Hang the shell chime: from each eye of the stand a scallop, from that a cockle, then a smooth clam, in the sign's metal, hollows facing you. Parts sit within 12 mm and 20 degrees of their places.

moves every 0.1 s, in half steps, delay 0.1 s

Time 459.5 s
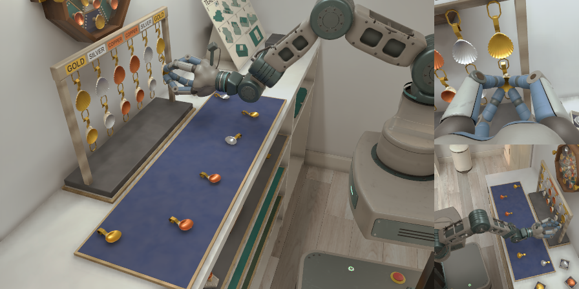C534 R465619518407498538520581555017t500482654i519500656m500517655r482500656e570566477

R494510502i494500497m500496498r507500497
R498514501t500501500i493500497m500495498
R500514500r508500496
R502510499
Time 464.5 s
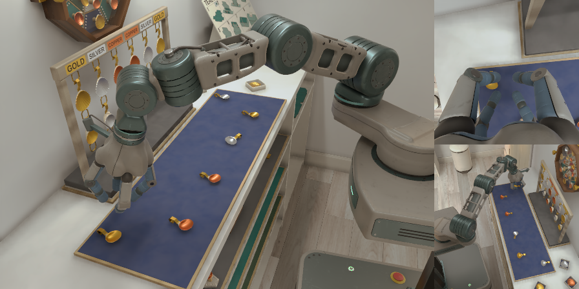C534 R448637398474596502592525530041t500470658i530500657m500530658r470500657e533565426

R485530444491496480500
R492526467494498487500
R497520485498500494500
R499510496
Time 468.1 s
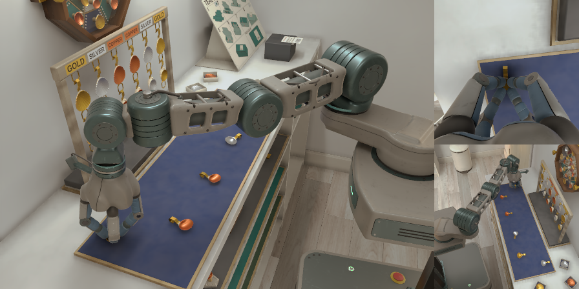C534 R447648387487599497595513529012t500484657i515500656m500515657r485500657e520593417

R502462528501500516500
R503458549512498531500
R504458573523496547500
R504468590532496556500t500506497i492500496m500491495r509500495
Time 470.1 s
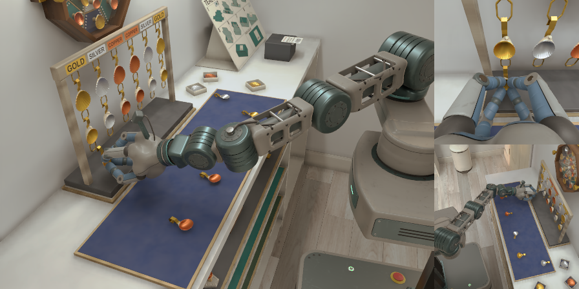C534 R437637433413535534549568555011t500485657i515500656m500515656r485500657e558601430

R482500505
R485506506500500500500
R488508504
R495512503
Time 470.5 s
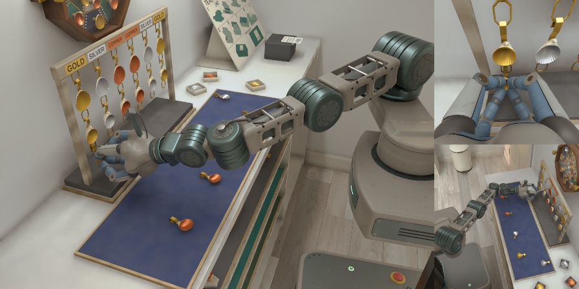C534 R433637434413535534549570553011t500485657i515500656m500515656r485500657e554601431

R503512500
R504512499
R503512498
hold
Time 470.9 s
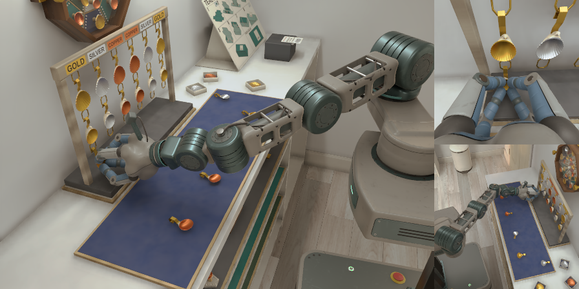C534 R433639434413535534549570553011t500485657i515500656m500515656r485500657e554602431

R502504499
hold
hold
Rt500506497m500492496r508500496
Rt500502498i497500498m500496498r504500497
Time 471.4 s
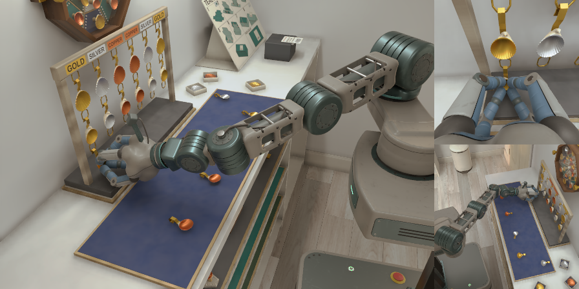C534 R434640434413535534548570553011t500485657i515500656m500515656r485500657e554603431

Rt500496500i504500500m500503500r497500500
Rt500492501i508500501m500508501r492500501
Rt500492501i509500501m500509501r491500501
Ri507500501r494500501
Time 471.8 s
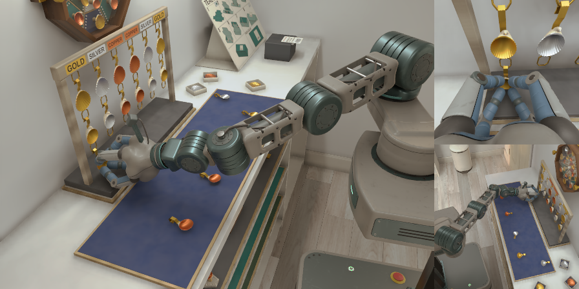C534 R434640434413535534549570553020t500479657i519500656m500519657r481500657e554603431

Ri503500501
R502498499t500494500i506500500m500507500r494500500
R509494496t500494500i506500500m500507500r493500500
R520488493503498498500
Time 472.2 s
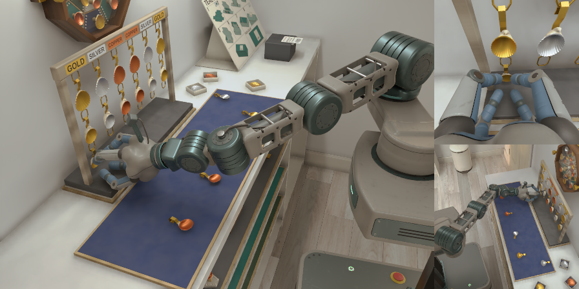C534 R434640434413535534549570553033t500474657i526500657m500526657r475500657e554603431

R531482495517492486500
R536476502535484473500
R537478508542478466500
R538482512545474464500
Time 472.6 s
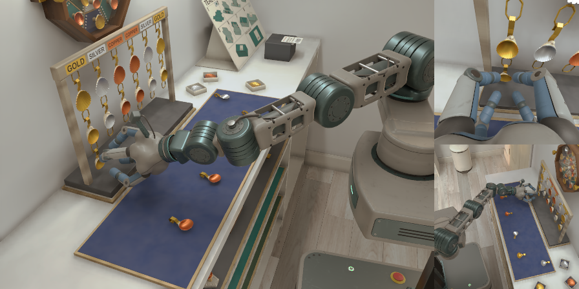C534 R442636434416542533552548571041t500470657i529500657m500530657r470500657e561595431

R538484515547472462500
R545484520552466456500e511374512
R553482527559456449500e506354523
R560484534563450444500e505362531
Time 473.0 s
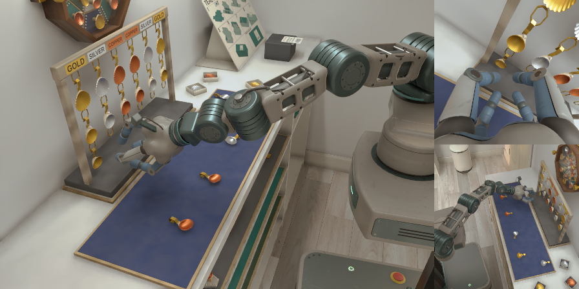C534 R451633438422554531537500593041t500470657i529500657m500530657r470500657e565572433

R561488535563446444500e500378534
R560490534559442444500e500388539
R560492536556440444500e506416537
R560492536554436445500
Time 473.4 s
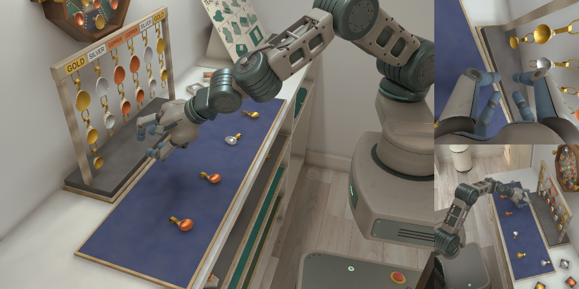C534 R463631445432567529495456590041t500470657i529500657m500530657r470500657e565553439

R558496538550432446500
R557496536547430448500
R555498537544426447500
R555500537541424450500
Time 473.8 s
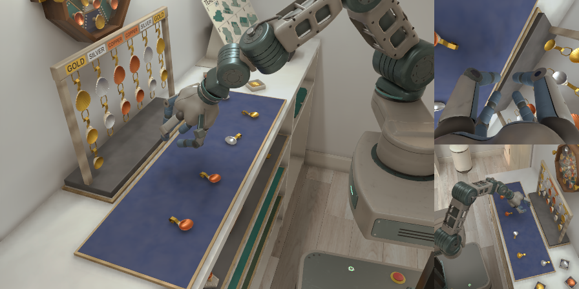C534 R476630453446580526437441551041t500470657i529500657m500530657r470500657e570542446

R556502539536422450500
R555504537533420450500
R555506537530416452500e514490524
R554508538526414453500
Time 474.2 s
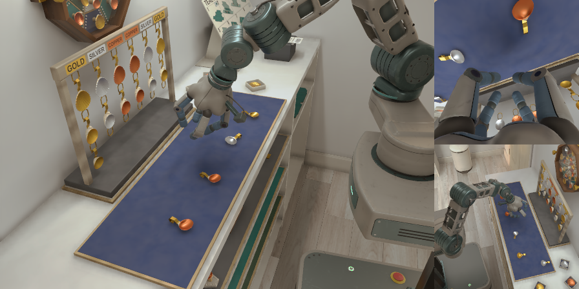C534 R489631461462590522407464489041t500470657i530500657m500530657r470500657e574536453

R554510538521414453500
R550516536516412457500
R548518534512410458500
R548522534509410457500
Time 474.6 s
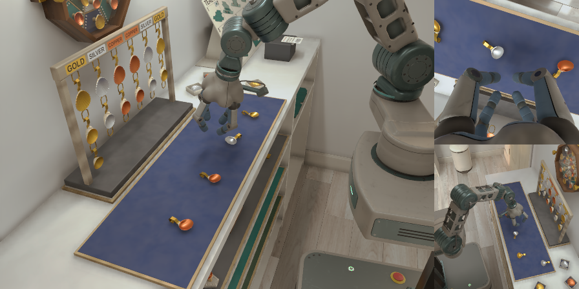C534 R502634469482597517434501424041t500470657i530500657m500530657r470500657e575534459

R543530531506410459500
R533534523502424467500e480516514
R524534517498442477500
R514530510499464484500
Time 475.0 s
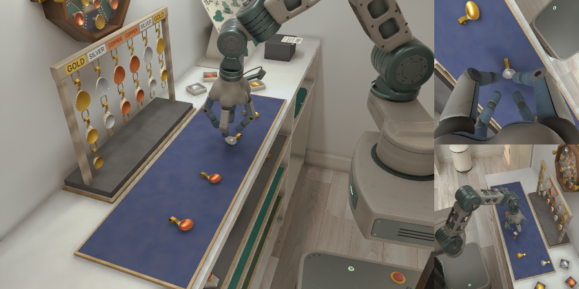C534 R509640474496599514482513403041t500470657i530500657m500530657r470500657e572536462

R505524504500482493500
R501514502
hold
hold
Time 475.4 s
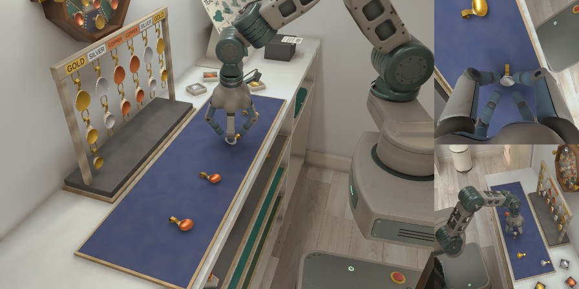C534 R511644475500599513495513401041t500470657i530500657m500530657r470500657e569538463

hold
R500508500t500505500i496500500m500496500r505500500
R500518500
R499524498t500505500i496500500r505500500
R499522498t500504500i496500500m500496500r505500500
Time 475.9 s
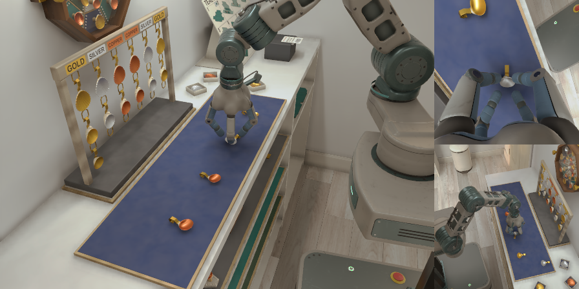C534 R511646475500599513494513401035t500474657i527500657m500528657r473500657e569539463

R500516500i496500500m500496500
R500510500t500502499i497500499m500497499r504500499
Rt500505498i492500497m500492497r508500497
Rt500500501i499500500m500499500r500500501
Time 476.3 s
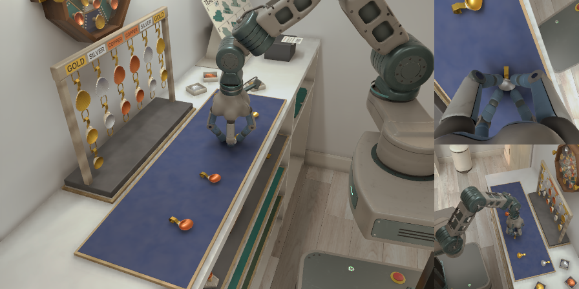C534 R511650475500599513494513401027t500478657i523500657m500523657r478500657e567540463

Rt500503501i498500501m500498501r503500501
Rt500503501i499500502m500499502r502500501
Rt500499500i500500501r504500500
R500502500i502500501m500496501r504500500
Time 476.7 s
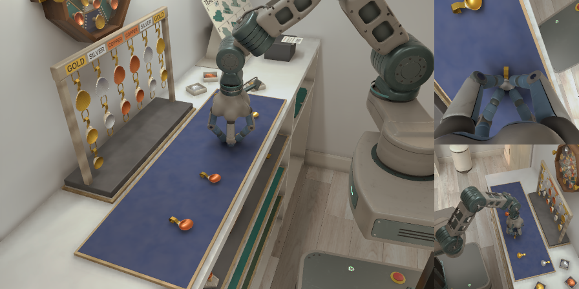C534 R511650475499599513494513401022t500480658i520500657m500521657r481500658e567540463

Rt500502500i499500500m500499500r501500500
Rt500506499i494500498m500495498r504500498
Rt500508497i491500496m500494496r506500496
Rt500506497
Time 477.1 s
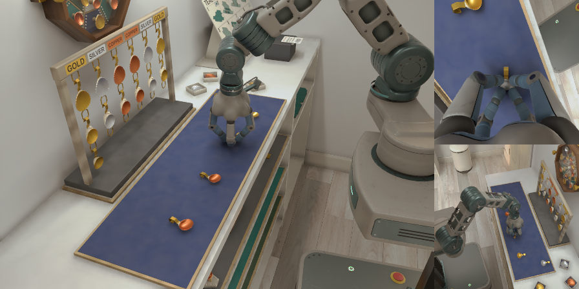C534 R511650475499599513494513401019t500480658i520500657m500518657r484500657e567540463

Rt500505497i493500497m500495497r506500497
Rt500504499i494500498m500494497r507500497
Ri493500497m500493497r508500497
Rt500505498i492500496m500491496r509500496
